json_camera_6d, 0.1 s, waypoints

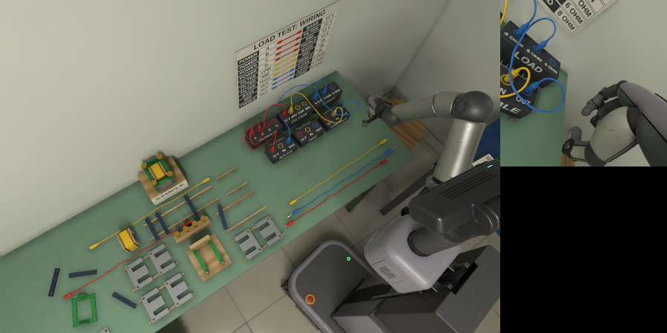R 467 -229 1391, 3 21 98, -15 -97 21, 10, tips 15 23 91, 14 56 91, 5 37 62, -8 34 55. Base. Camera 1329, 1 -40 -92
{"arm": {"position": [0.467, -0.229, 1.391], "rotation": [-0.989, 0.150, -0.006, -0.148, -0.967, 0.209], "gripper": 0.010, "thumb": [0.015, 0.023, 0.091], "index": [0.014, 0.056, 0.091], "middle": [0.005, 0.037, 0.062], "ring": [-0.008, 0.034, 0.055]}, "base": [0.000, 0.000, 0.000]}

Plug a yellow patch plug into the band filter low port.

{"arm": {"position": [0.508, -0.174, 1.406], "rotation": [-0.885, 0.402, 0.236, -0.353, -0.909, 0.223], "gripper": 0.011, "thumb": [0.015, 0.024, 0.091], "index": [0.014, 0.056, 0.091], "middle": [0.005, 0.037, 0.061], "ring": [-0.008, 0.034, 0.055]}, "base": [0.000, 0.000, 0.000]}
